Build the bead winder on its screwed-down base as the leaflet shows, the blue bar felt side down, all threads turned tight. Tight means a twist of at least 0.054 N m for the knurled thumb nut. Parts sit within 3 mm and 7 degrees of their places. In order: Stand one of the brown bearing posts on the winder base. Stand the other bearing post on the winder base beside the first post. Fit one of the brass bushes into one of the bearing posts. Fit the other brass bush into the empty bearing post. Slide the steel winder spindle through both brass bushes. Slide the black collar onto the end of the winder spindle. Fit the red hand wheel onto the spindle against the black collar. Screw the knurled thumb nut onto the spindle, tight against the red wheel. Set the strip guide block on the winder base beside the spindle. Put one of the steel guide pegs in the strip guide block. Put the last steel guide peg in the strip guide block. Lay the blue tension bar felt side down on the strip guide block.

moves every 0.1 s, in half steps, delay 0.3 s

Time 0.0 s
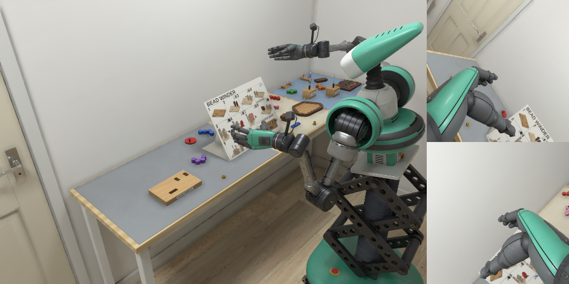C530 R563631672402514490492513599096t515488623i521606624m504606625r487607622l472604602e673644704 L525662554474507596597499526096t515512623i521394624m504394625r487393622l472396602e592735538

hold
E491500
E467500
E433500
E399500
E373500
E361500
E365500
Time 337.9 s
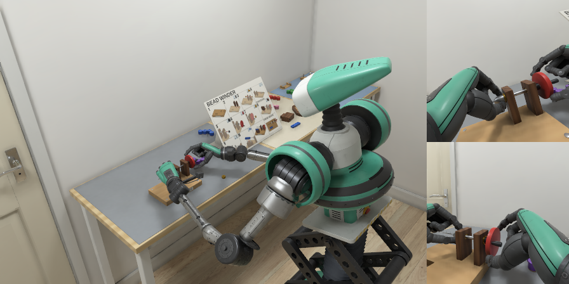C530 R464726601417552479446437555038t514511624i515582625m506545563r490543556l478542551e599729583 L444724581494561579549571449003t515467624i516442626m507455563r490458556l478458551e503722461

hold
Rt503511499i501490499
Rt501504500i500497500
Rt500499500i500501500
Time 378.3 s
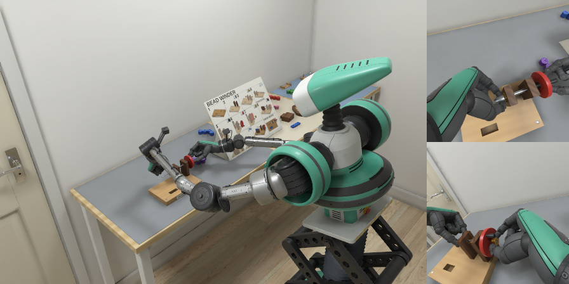C530 R465727604433547442432492572005t515532624i516561624m506543569r491540561l479539555e598714603 L443725583557581514565466432003t515467624i516442626m507455563r490457555l478458551e484697496

Rt502508498i501494499m500501498r500501498l500501498
Rm500501498
R499500498r500501499
hold
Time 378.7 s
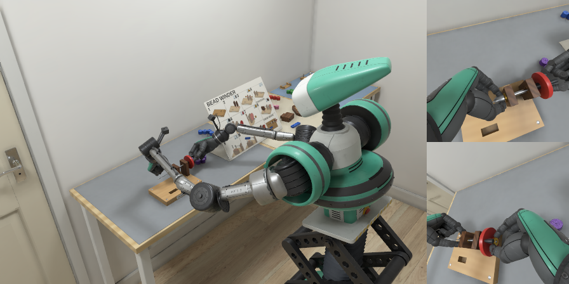C530 R465726604447544427436535568005t515532624i516561625m506544566r490541559l479540554e589707603 L443725583557581514565466432003t515467624i516442626m507455563r490457555l478458551e484696496

Rt501505499i500496499
R499500498497500497500t500502500i500499500
Rt500499500i500501500
Rt500499500
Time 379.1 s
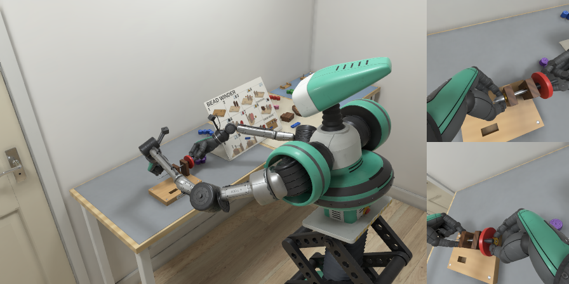C530 R465726604447545428436535568006t515532624i516561625m506545564r490542557l478541552e590707603 L443725583557581514565466432003t515467624i516442626m507455563r490457555l478458551e484696496

R499500498508498508500t500498500i500502500
R502500499538500536500t500498500i500503500e537530505
R505498498568502564500t501497500i500504500
R510498493583502579500
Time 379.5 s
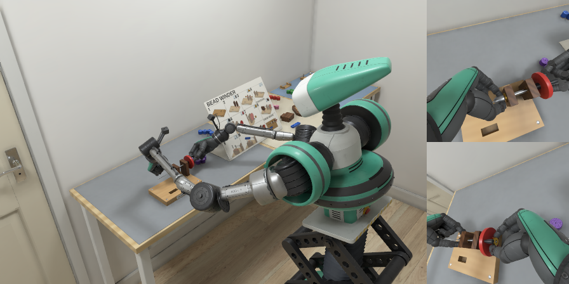C530 R465726604448544427436536568007t515531624i516562625m506545564r490542557l479541552e589706603 L443725583557581514565466432003t515467624i516442626m507455563r490457555l478458551e484696496

R509498492583500579500t500501500i499499500m500499510r500498509l500498508
R508500492557500556500t500504499
R503502497525502526500t500509498i500493498m500500507r500499505l500499505
Rt501513497i502490497m500501498r500501498l501501498
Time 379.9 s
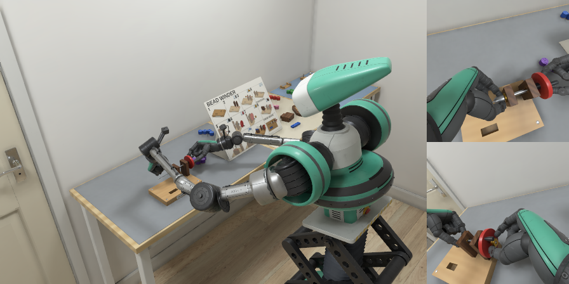C530 R465727604431547445432483571012t515528624i516565625m506545564r490542557l479541552e599715603 L443725583557581514565466432003t515467624i516442626m507455563r490457555l478458551e484696496

R500498500494500496500m500500497r500500497l501501497
R498496505467500469500m500500497r500500497
R494496507437498440500i500492498m500500497r500500497l500500498e475484498
R493500505421498423500i500492498m500500497l500500498e452456510
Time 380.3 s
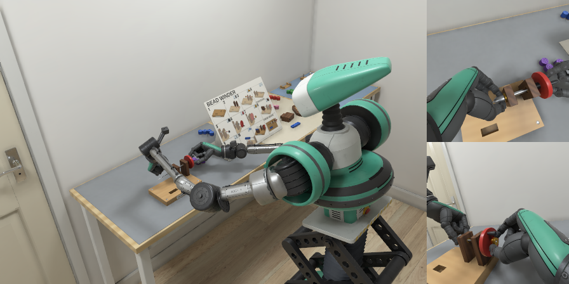C530 R465727604420541457440450563005t515532624i516561624m506544572r490540564l479540558e601717603 L443725583557581514565466432003t515467624i516442626m507455563r490457555l478458551e484696496

R492502508418498418500t501508498i500493498e431432513
R496502502439498440500t501503499i501497499m500500501r500500501l501500500e443444503
R497502499471500469500t500500499i501501500m500500502l500500502
R500500500494500492500t500499500i501502500
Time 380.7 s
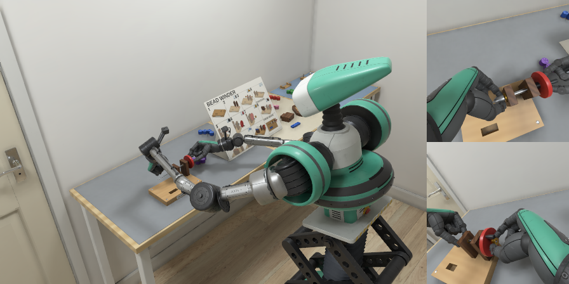C530 R465726604435547440431498572005t515533624i516561625m507544568r491540560l479540555e597713603 L443725583557581514565466432003t515467624i516442626m507455563r490457555l478458551e484696496

R502500499506500504500l500500501
R502498499533500529500
R505498498563502560500i500501500
R508498494579502577500
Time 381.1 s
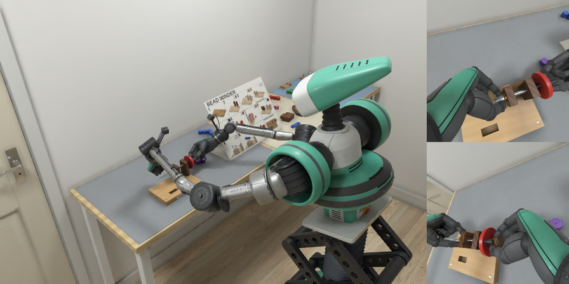C530 R465726604448544427436537568007t515531624i517562624m507544569r491540561l479540556e589706603 L443725583557581514565466432003t515467624i516442626m507455563r490457555l478458551e484696496

R509500492583500579500t499500500i499503501m500500503r500500503l500499502
R506500493564500561500i499499501m500500505r499500505l500499504
R503504497534502533500 Lt502479492
Rt500501500i499500500
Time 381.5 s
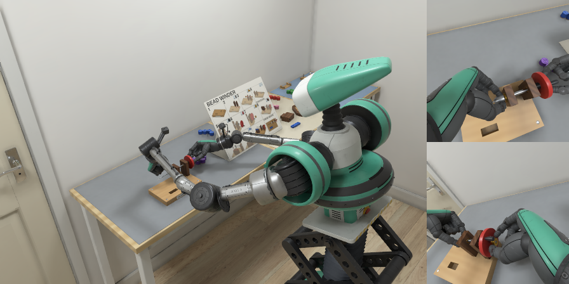C530 R465726604432548444432488572008t515530624i517563624m507544569r491540561l479540556e598715602 L443725583557581514565466432003t515467624i516442626m507455563r490457555l478458551e484696496

R501500497498500501500t501506499i500497499m499500500r500500499l500500499
R498498501476498480500t501510497i501493497m500500497r500500497l501500497
R495498504448498451500t501506499i501497499e483486505
R493498505426498430500t500505499i500497499m500500497r500500497l501500497
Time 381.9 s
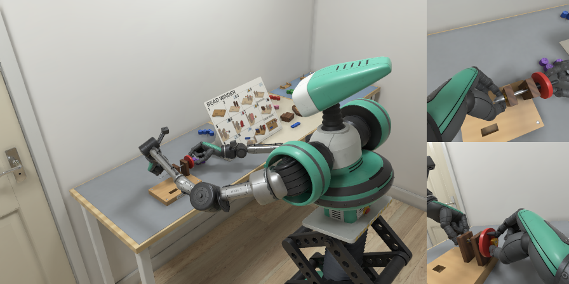C530 R465727604420542457440450562009t515530624i516563625m507544574r490540566l479539560e601717602 L443725583557581514565466432003t515467624i516442626m507455563r490457555l478458551e484696496

R492500508416500419500t501505499m500500497r500500497
R493500505430498430500t501503500i500498500m500500499r500500499l500500499
R497500499460498459500t501500500i501500500m500500501r500500501l500500501
R499500498486500484500t500499500i500501500
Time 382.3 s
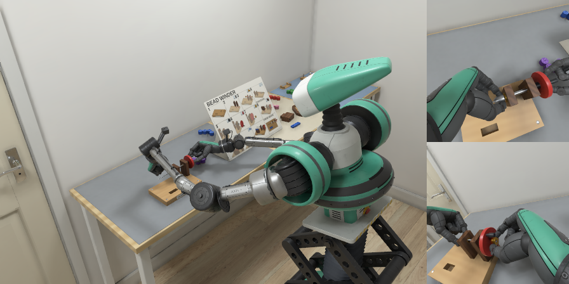C530 R465727604433547442431490572006t515532624i516562624m507544571r490540563l479539557e598714603 L443725583557581514565466432003t516466624i516442626m507455563r490457555l478458551e484696496

R502500499501500497500i500502500
R502498499521500517500r500500501
R504498498552500549500
R507498495576502574500e566560495
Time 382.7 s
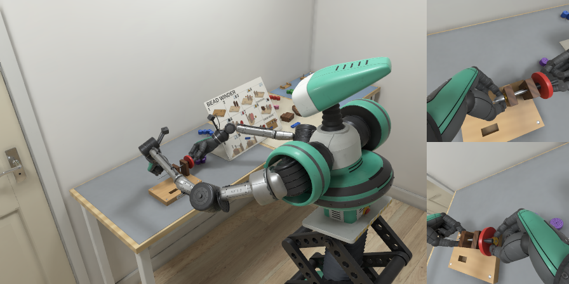C530 R465726604448544427436537568007t514531624i516562625m507544571r490540563l479539557e589706604 L443725583557581514565466432003t515466624i516442626m507455563r490457555l478458551e484696496

R509500492587502584500t501500499
R509500492573500573500t501500500i499498501m500500503r500500503l500500502
R506502493543500542500
R502502499t500501500i499501500
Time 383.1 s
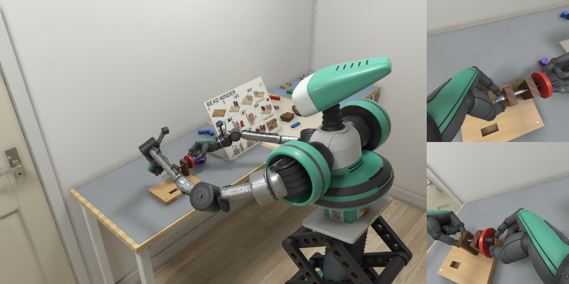C530 R465726604435548441431496573009t514530624i516564625m507544571r490540563l479539557e597713604 L443725583557581514565466431003t516466624i516442626m507455563r490457555l478458551e484696496

R499502498501500502500t500506499i500498499m500500499r500501499
R499500503482500484500t500508498i501496498m500500497r500500497l501500497
R495498504449500453500t500506499i501497499r500500497
R492498506424498426500m500500497r500500497
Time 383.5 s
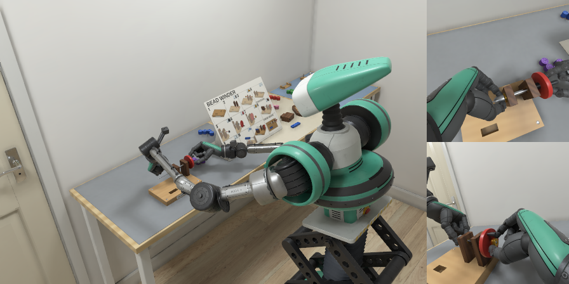C530 R465726604420541456440450562008t515530624i515562626m507544574r490540566l478539559e602716603 L443725583557581514565466432003t516466624i516442626m507455563r490457555l478458551e484696496

R492500506416498417500t501507499i500495499m500500497r500500497l500500498
R495500504427498429500t501504499i500497499m500500499r500500499l500500499
R500502500457500458500t501500500i499500500m500500501r500500501l500500501
Rt500499500i500501500m500500502
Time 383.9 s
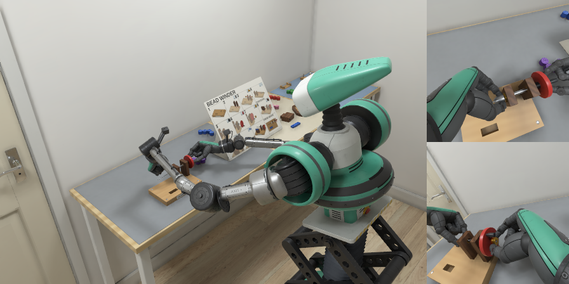C530 R465727604433547443431490572006t514532624i516562625m507544571r490540563l479539556e598714602 L443725583557581514565466432003t516466624i516442626m507455563r490457555l478458551e484696496

R500500500501500497500t500498500i500502500
R500498500521500517500e518510507
R504498498552500549500
R508498494576500574500i500501500
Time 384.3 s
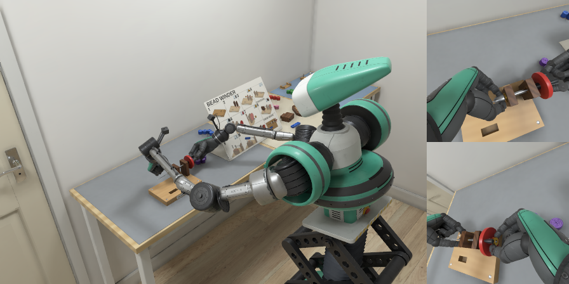C530 R465726604448544427436537568007t514531624i515562625m507544571r490540563l479539556e589706603 L443725583557581514565466432003t516466624i516442626m507455563r490457555l478458551e484696496

R509500492584502581500t501501499
R508500492573502571500t501501500i500499501m499499503r500500503l500500503
R506502493545502543500
Rt500499501i500498501
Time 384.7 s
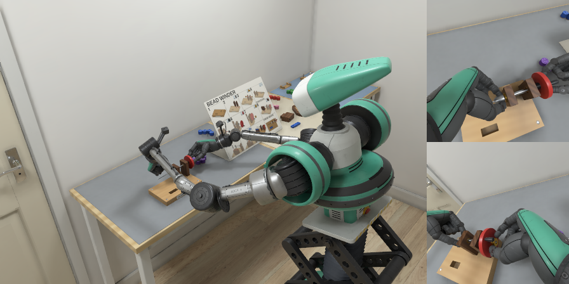C530 R465727604435548441431496572010t514529624i516563625m507544571r490540563l479539557e597713603 L443725583557581514565466431003t516466624i516442626m507455563r490457555l478458551e484696496

Rt500504499i500499499m500501500
R498498501485498487500t501510498i501492498m500500497r500500497l500500497
R493498505455498457500t500508499i500496499l501500497e484492498
R492496508428500431500t500505499i500496499m500500497e466476502
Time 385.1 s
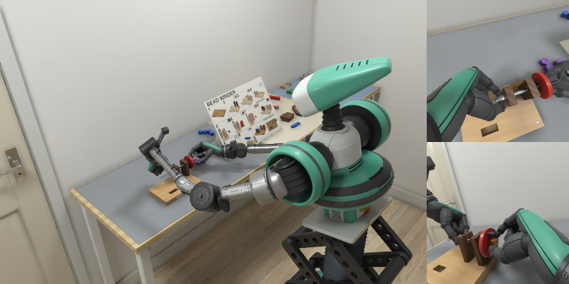C530 R465727604420541457440450563008t515530624i516563626m506543574r490540566l479539560e602717602 L443725583557581514565466432003t516466624i516442626m507455563r490457555l478458551e484696496

R493500505416500419500t501506499i500496499m500500497r500500497l501501498
R493502505424500426500m500500497l500500498
R498502501454498455500t501505499i500498500m500500497r500501498l500501498
hold
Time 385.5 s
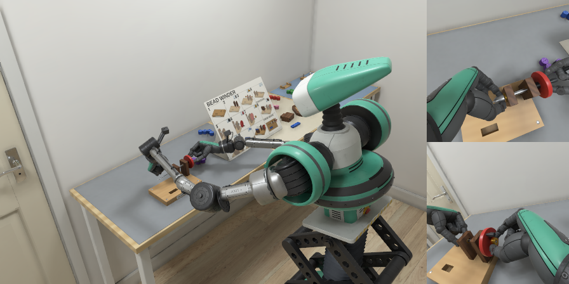C530 R465727604432547444432486572005t514532625i516561625m506544571r490540563l479539557e598715603 L443725583557581514565466432003t516466624i516442626m507455563r490457555l478458551e484696496

Rt501504499
R499500498t501503499i500499499
Rt501502499m500500501r499500501l500500501
Rm500500502l500499502
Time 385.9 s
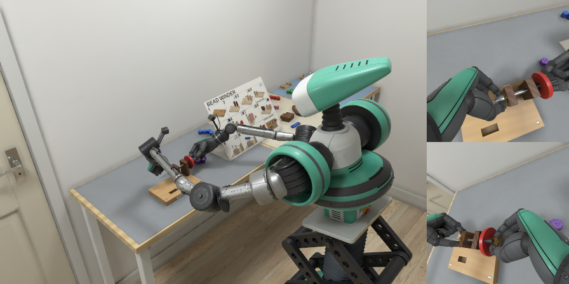C530 R465726604447544427436535568006t515532625i515561625m506544568r490541561l479540555e589707603 L443725583557581514565466432003t516466624i516442626m507455563r490457555l478458551e484696496

Rm500500503r500500502
Rt501506499i500495499m500500501r500501500
Rt501505499i500496499m500500499r500501499l500500499
Rm500500498r500501498
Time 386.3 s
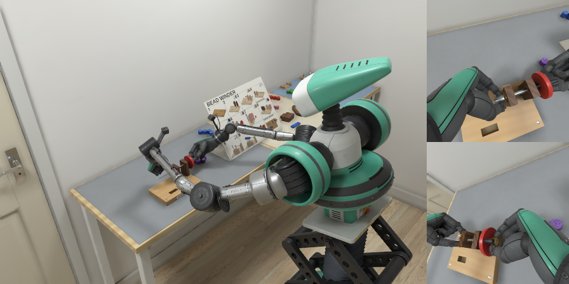C530 R465726604448545428436535568006t515532624i516562625m506544569r490541561l479540555e589707603 L443725583557581514565466432003t515466624i516442626m507455563r490457555l478458551e484696496

Rt501505499m500500498
R500500500497500499500t500503500i500498500m500500499
R500500500497500497500t500499500i500501500m500500501r500500501l500500501
hold
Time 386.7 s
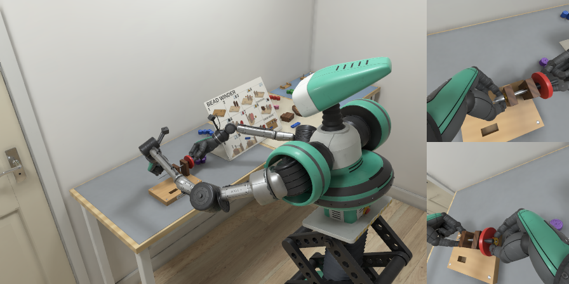C530 R465726604448545428436535568006t515532624i515561625m506544569r490541561l478540556e589707603 L443725583557581514565466432003t515466624i516442626m507455563r490457555l478458551e484696496

R499500498503500501500t500498500i500502500
R502498499525500522500t501498500i500503500
R505498498556502554500t501496500i500504500
R508498494578502577500t500496500i499505500
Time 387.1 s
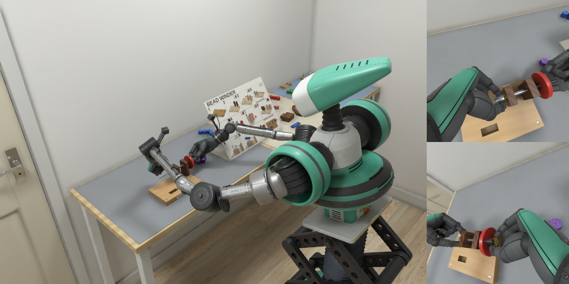C530 R465726604448544427436536568007t514531625i516562625m506544569r490541561l478540556e589706603 L443725583557581514565466432003t515466624i516442626m507455563r490457555l478458551e484696496

R509498492584500583500i500502500
R508500492568500566500t500505500i500497501m500500505r500499505l501499503
R505502496538502538500i500497501
Ri500496500m500500504
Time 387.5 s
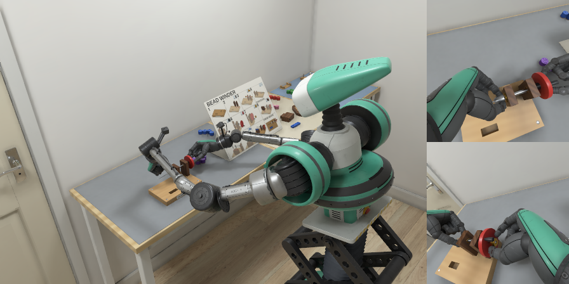C530 R465727604434548442431492572013t515527625i516566625m506544569r490542562l478540556e597715602 L443725583557581514565466431003t515466624i516442626m507455563r490457555l478458551e484696496

R499500498498500501500t500503499r500500501
R498498501479500481500t501506498i501494498m500500499r500500498l500501499e495502493
R496496506451500454500m500500497r500500497l501500497
R494496507428500431500
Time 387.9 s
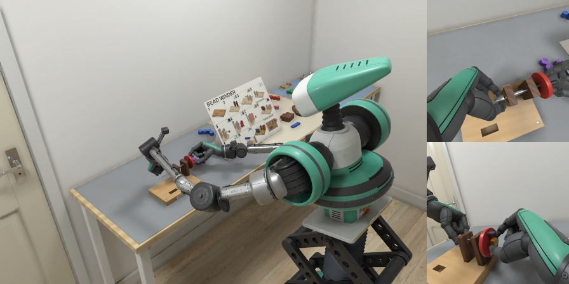C530 R465727604420541457440449562008t515531625i515564626m506544574r490540566l479539559e602716603 L443725583557581514565466432003t515466624i516442626m507455563r490457555l478458551e484696496

R492500508417498421500t501506499i500495499m500500497r500500497l501500497
R493502505427498427500t501504499i500497499m500500499r500500499l500501499
R498500501457498456500t500501500i500499500m500500501r500500501l500500501
R501500497484500483500t500499500i500501500m500500502
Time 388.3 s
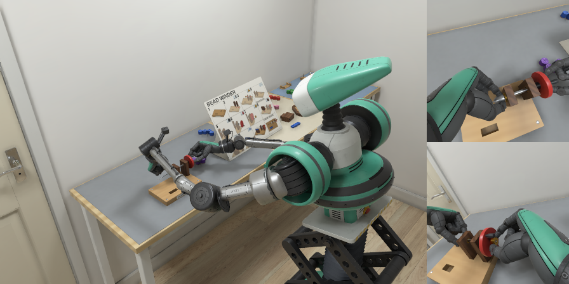C530 R465727604432547443432488572006t515532624i516561625m506544572r490540564l479539557e598715601 L443725583557581514565466432003t516466624i516442626m507455563r490457555l478458551e484696496

R502500499499500498500t500499500i500502500
R502498499517500514500t501498500i500503500l500500501
R504498498548500544500t501497500i500504500e547540503
R507498495574502568500
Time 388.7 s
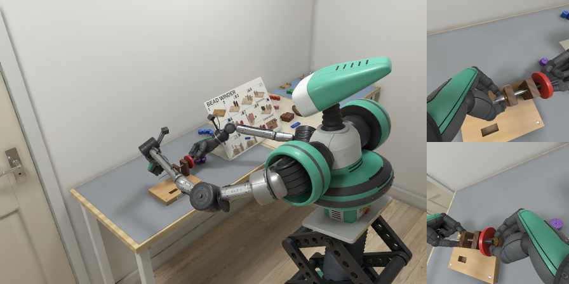C530 R465726604448544427436537568007t514531624i516562625m507544572r490540564l479539557e589707602 L443725583557581514565466432003t516466624i516442626m507455563r490457555l478458551e484696496

R509500492582502578500i500502500
R507500490575500572500t500504500i499499501m500500502r500500502l500500502
R506502493550500548500t500505500i499497500
R504500498521500523500
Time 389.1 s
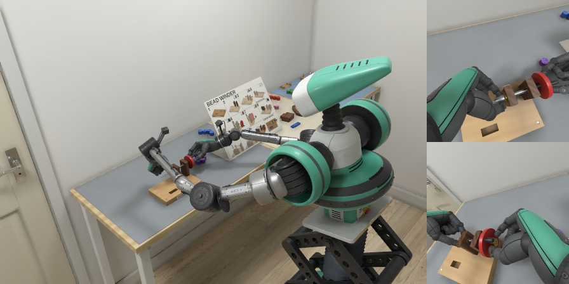C530 R465726604436548440431499573012t515528624i516565625m507544573r490540564l479539558e596714602 L443725583557581514565466431003t516466624i516442626m507455563r490457555l478458551e484696496

R502500499503500507500t500502499
R498498501493500494500t500505499i501495499m500500499r500500499l500500499
R497498503463500466500t501509497i502491497m500500497r500500497l501500497e490502493
R493498505433500438500t501510497i502491497
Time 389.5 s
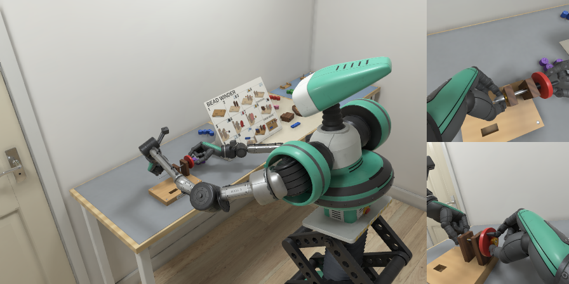C530 R465726604420542456440450562008t515531624i515564625m507544574r490540566l479539559e602716603 L443725583557581514565466432003t515466624i516442626m507455563r490457555l478458551e484696496

R492500508420500422500t501511497i501491498m500500497r500500497l501501497
R493502505419498420500t501508498i500494499m500500498
R496502502442498442500t501503499i500498499m500499500r499500500l500500501
R499502498473498473500t500499500i500501500m500500502r500500502
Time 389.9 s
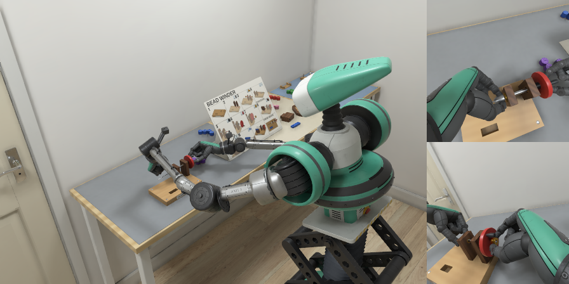C530 R465727604429546446433480571005t515533624i516561624m507544572r490540564l479539557e599715602 L443725583557581514565466432003t516466624i516442626m507455563r490457555l478458551e484696496

Rt500499500i500502500
R502500499509500505500t500498500i500502500e508500508
R502498499536500532500t500498500i500503500
R505498498567502562500t500498500
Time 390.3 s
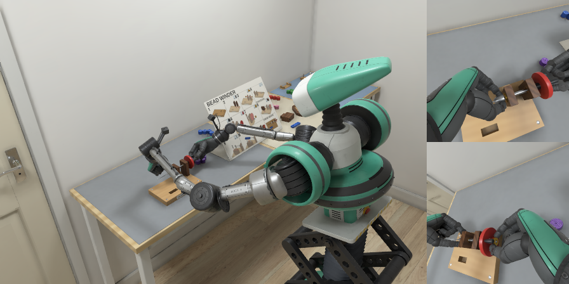C530 R465726604448544427436537568006t515532624i516561624m507543571r490540563l479539557e589706603 L443725583557581514565466432003t516466624i516442626m507455563r490457555l478458551e484696496

R508498494583502579500t500498500
R509498492584500581500t501500500i499502501m499500502r500500502l500500502
R508500492561500559500t501500500i499498501
R505502496528502529500
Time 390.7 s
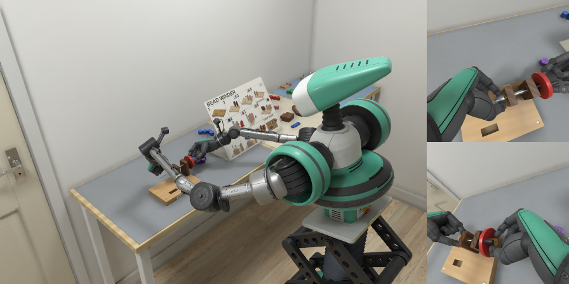C530 R465727604438548437431506573010t515529624i516564625m507544573r491540564l479539558e595711603 L443725583557581514565466431003t515466624i516442626m507455563r490457555l478458551e484696496

Ri500497500
R500500500497500497500t500506499i501496498m500500499r500500499
R497498503470498472500t500510498i501492497m500500497r500500497l500500497
R494496507440498443500t500508498i501494498l501500497e474488496
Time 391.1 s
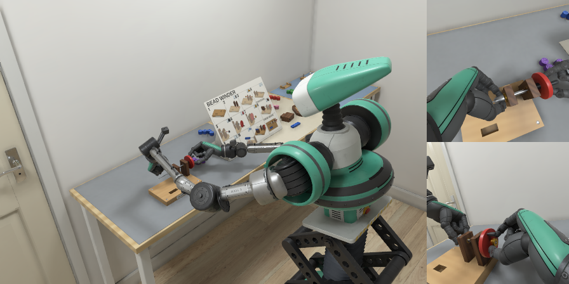C530 R465726604420542457440450563011t516528624i515564626m506544574r491540566l479539559e602716603 L443725583557581514565466432003t515466624i516442626m507455563r490457555l478458551e484696496

R492498506421500423500t500507499m500500497r500500497e454464505
R492500506416500419500t501506499l501500498
R496502502436500439500t501503499i500498499m500500499l500500499
R500500500468498466500t501500500i500501500m500500501r500500501l499500501
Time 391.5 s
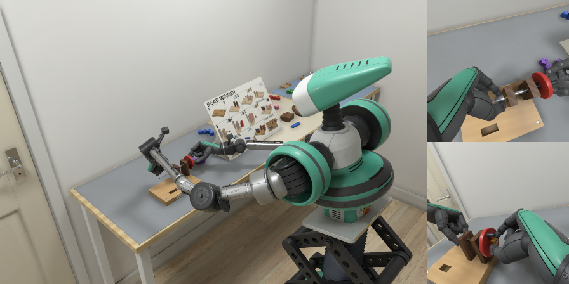C530 R465727604429546447433476570006t515532624i516560624m506544572r491540564l479539557e600716602 L443725583557581514565466432003t516466624i516442626m507455563r490457555l478458551e484696496

Rt501499500i500501500
R500498500503500501500t501498500i500502500
R502500499530500528500t500498500i499502500
R505498498562500558500t500498500
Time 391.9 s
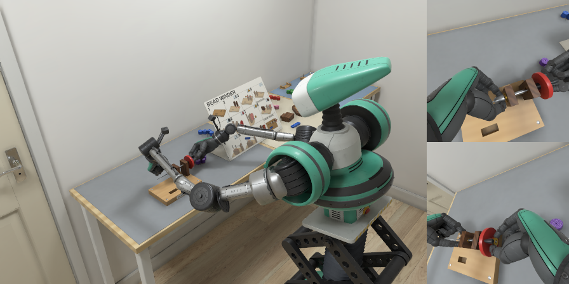C530 R465726604448544427436536568007t514531624i516561624m506544571r491540562l479539556e589707603 L443725583557581514565466432003t515466624i516442626m507455563r490457555l478458551e484696496

R508500494579502577500i500502500
R509498492583502579500i500501500
R508502492565502563500t500504500i499499501m500499503r499500503l501500502
R505500496538500536500i499500501
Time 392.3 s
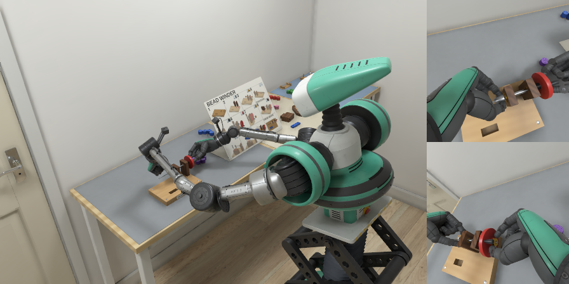C530 R465727604440548436431510572010t515528624i516563624m506544572r491540563l478539557e594712603 L443725583557581514565466431003t515466624i516442626m507455563r490457555l478458551e484696496

R502500499513500514500t500504500i499498501
R500498500501500502500t500502500i500499500
R500500500479500483500t501505498i501495498m500500498r500500498l500500499e497504493
R496498502449498454500t501509497i501492497m500500497r500500497l500500497e484490498
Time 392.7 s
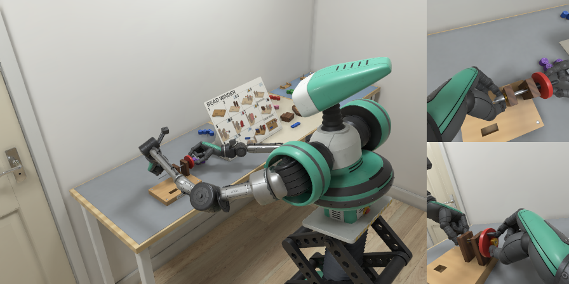C530 R465727604421542456439451563008t515530624i515563625m506543574r490540565l479539559e601717603 L443725583557581514565466432003t515466624i516442626m507455563r490457555l478458551e484696496

R493498505428498431500t501510497i501492497m500500497l501500497
R492498508419500420500t501510497m500500497r500500497
R493500505427500427500i501493498m500500497r500500497l501501498e436438508
R498500501457498458500m500500497l500500498e459456507
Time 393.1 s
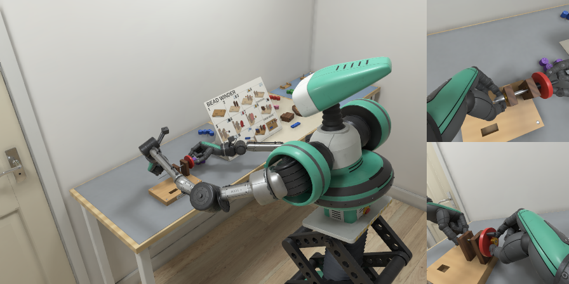C530 R465727604426545449434469569005t515532624i516561624m506543573r490540565l479539558e600716602 L443725583557581514565466432003t516466624i516442626m507455563r490457555l478458551e484696496

Rm500500497r500500497l500500498
Rt502509498m500500497l500500498
R499500498502500499500m500500497r500501497l500501498
R499500498
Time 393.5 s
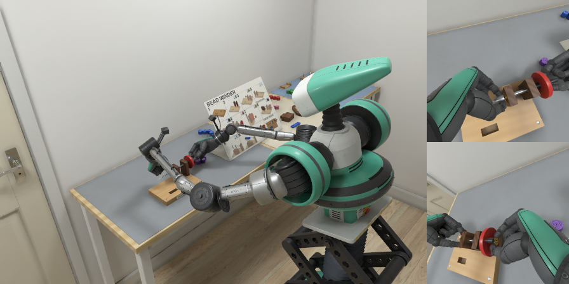C530 R465726604447544428435534568005t514533623i516561624m506544569r490540561l479540555e590706604 L443725583557581514565466432003t516466624i516442626m507455563r490457555l478458551e484696496

Rt502510497i501492498m500500497r500501498l500501498
hold
Rt501506499i501495499m500500499
R500500500497500497500t500501500i500499500m500500501r500500501l500500501
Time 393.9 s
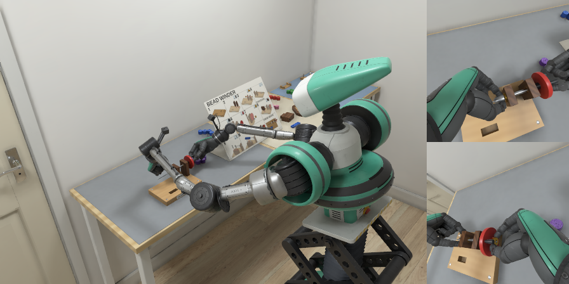C530 R465726604447545428436535568005t515533624i516561624m506544566r490541558l478540553e590705604 L443725583557581514565466432003t516466624i516442626m507455563r490457555l478458551e484696496

Rt500499500i500501500m500500502
R499498498500500500500t500499500i500502500
R501498497515500515500t500498500i500502500
R504498498548500544500i500502500
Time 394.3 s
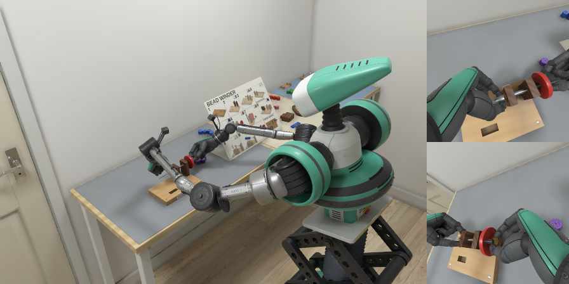C530 R465726604448544427436536568006t515532624i516561625m506544564r490541557l478541552e589705604 L443725583557581514565466432003t516466624i516442626m507455563r490457555l478458551e484696496

R507498497575502572500t500498500
R509500492587502584500
R509500492576500574500i499498501m500500508r500499508l501498507
R506500493546500545500
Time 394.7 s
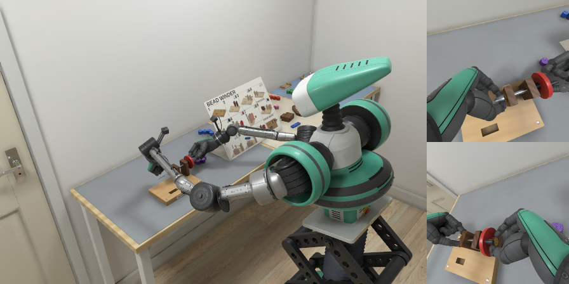C530 R465726604442547433432518571009t515530624i516563625m506544566r490541558l478541553e593709604 L443725583557581514565466431003t515466624i516442626m507455563r490457555l478458551e484696496

R502500499i500499500
R499500498499500503500t501507499i501496498r500501501l500500501
R498498501483500486500t501511498i501492497m500500498r500501498l500501498
R495498504452500456500t501513497i501490497m500500497r500500497l501500497e484496494
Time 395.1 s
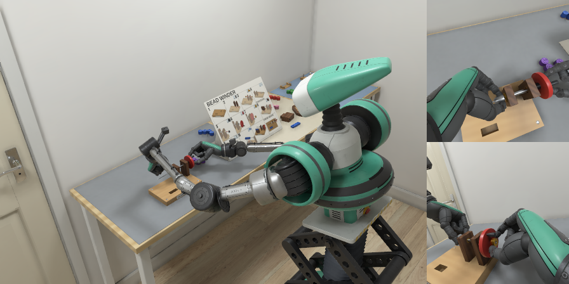C530 R465726604421542456439451563010t515529624i515563626m507543572r490540564l479539558e602716603 L443725583557581514565466432003t515466624i516442626m507455563r490457555l478458551e484696496

R494498507426500430500m500500497r500500497l501501497
R492500508416500417500m500500497r500500497
R493502505426498426500t501506499i501495499m500500499r500500499
R498502501456498454500t500501500i500499500m500500501r500500501l500500501
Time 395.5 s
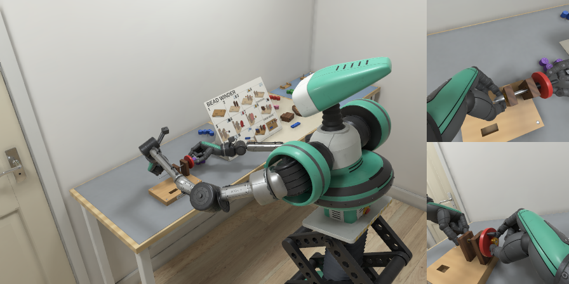C530 R465727604426545450435468568005t514532624i516560624m507544572r490541564l479539558e600716602 L443725583557581514565466432003t516466624i516442626m507455563r490457555l478458551e484696496

R499502498484498483500t500499500i500501500r500500502
R501500497499500498500i500502500l500499501
R502500499517500514500t501498500i500503500e518512507
R504498498548500544500
